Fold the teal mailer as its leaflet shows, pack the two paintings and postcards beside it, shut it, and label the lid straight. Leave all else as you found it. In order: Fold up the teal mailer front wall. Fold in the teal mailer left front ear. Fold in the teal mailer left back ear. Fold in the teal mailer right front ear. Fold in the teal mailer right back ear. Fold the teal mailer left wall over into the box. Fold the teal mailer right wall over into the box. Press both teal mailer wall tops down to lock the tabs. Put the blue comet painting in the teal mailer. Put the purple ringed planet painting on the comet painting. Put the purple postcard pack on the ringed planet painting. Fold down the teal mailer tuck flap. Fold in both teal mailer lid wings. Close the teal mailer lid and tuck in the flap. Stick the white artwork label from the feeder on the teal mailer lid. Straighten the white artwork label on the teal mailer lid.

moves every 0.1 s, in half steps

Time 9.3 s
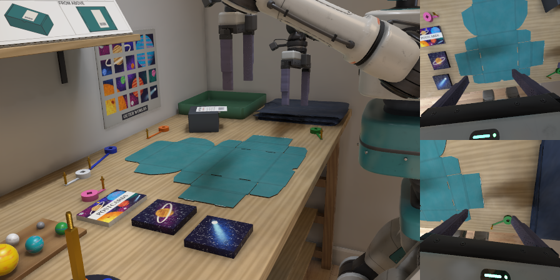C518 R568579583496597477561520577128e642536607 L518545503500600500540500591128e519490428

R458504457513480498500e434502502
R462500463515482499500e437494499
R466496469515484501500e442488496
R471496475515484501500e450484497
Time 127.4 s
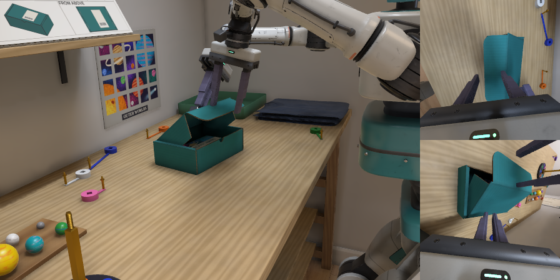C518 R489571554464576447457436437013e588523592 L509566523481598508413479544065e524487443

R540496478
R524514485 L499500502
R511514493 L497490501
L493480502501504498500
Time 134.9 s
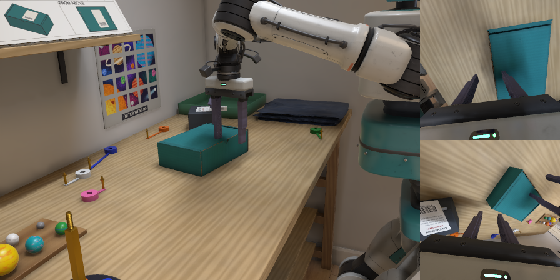C518 R499576573462586467496463407044e598522598 L511588518500600500418500557070e517502445

R544492520543460522500
R545492518544460520500 L500504500
R542494519542460519500 L493480502
R539492522541458521500 L482454502
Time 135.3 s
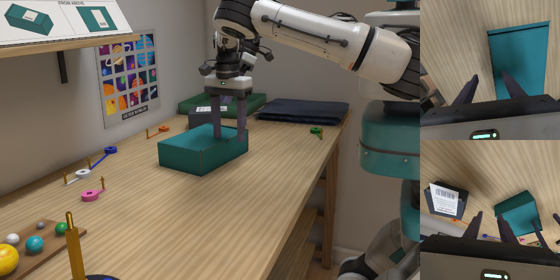C518 R507574577456588482525493403044e610518604 L511587518500600500418500557070e518501445

R537492528543458522500 L455448497500500500500
R534494531543460522500 L429462490501500503500
R530496536543460522500 L417474488
R525496543543460522500 L414478486501500503500
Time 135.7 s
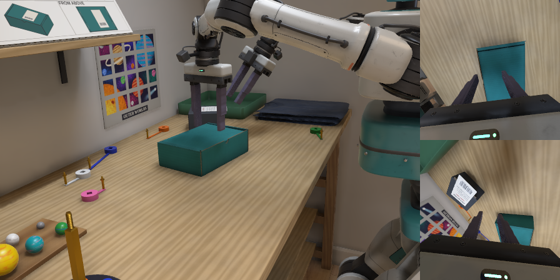C518 R516572585443582498554535423044e624519607 L495577516499600501418499557070e517501444

R520498552541460521500 L414480486502500505500
R513500558541460521500 L412480484
R510502563543460522500 L412480484501500504500
R508502567543460522500 L419482488502500505500
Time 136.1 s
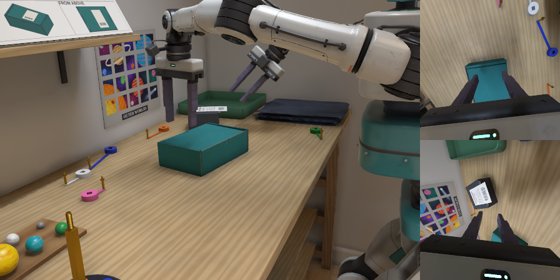C518 R518572596432573504563562454044e638523608 L478573513497600502418497557070e517504446

R508502568543460522500 L451488493
R503506565541460521500
R486526550532470518500 L497500501
R472544532521482512500
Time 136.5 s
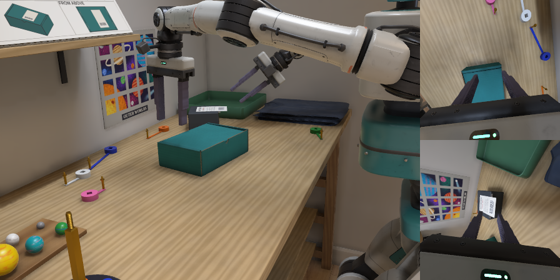C518 R518576610420560503560580494044e647526608 L472571512496600503418495557070e518505448

R476534515511490504500
hold
L503498499
hold
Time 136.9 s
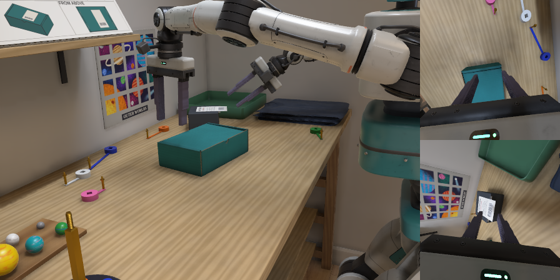C518 R515579611419559502559581499044e644527608 L472571512495600503418495557070e518505448

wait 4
R498498499
hold
hold
hold
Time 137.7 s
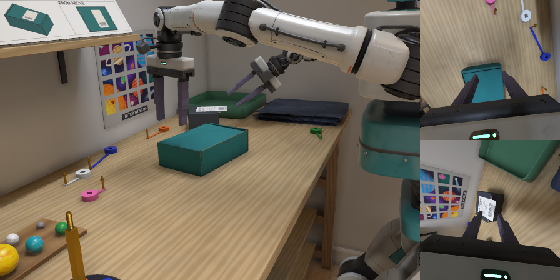C518 R515578611419559502559581499044e644527608 L472571512495600503418495557070e518505448

R484514503500498500500
R468526506e463500504
R466526505500498500500e463498502
R473516503
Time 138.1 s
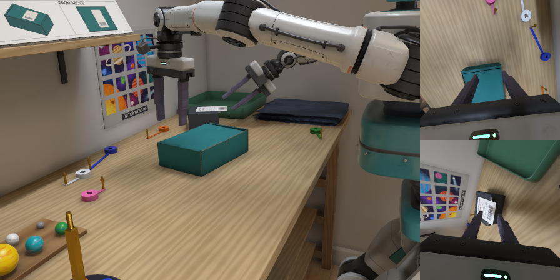C518 R511582612419559501559581499044e638527608 L472571512495600503418495557070e518505448

R480512502
R483510500
R489506500
hold
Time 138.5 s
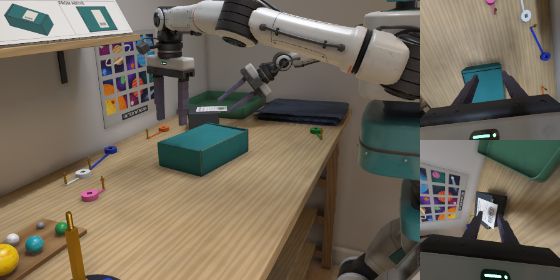C518 R506585612419559501559581499044e634527608 L472571512495600503418495557070e518505448

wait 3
R500500500500500500460 L500500500500500500460
R500500500500500500460 L500500500500500500460
R500500500500500500460 L500500500500500500460
hold
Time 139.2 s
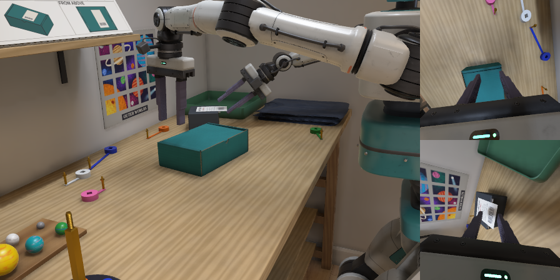C518 R506585612419559501559581499036e634527608 L472571512495600503418495557045e518505448

L500500500500500500460
R500500500500500500475 L500500500500500500466
hold
hold
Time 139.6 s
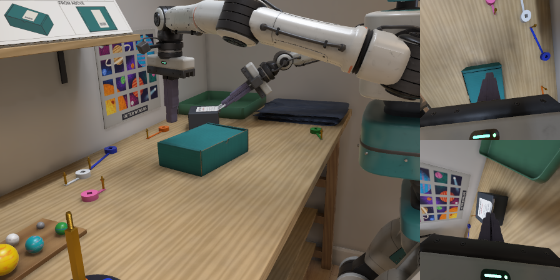C518 R507583612419558501558581500001e634527608 L472571512495600503418494557000e518505448

hold
hold
R500506500
R496488501
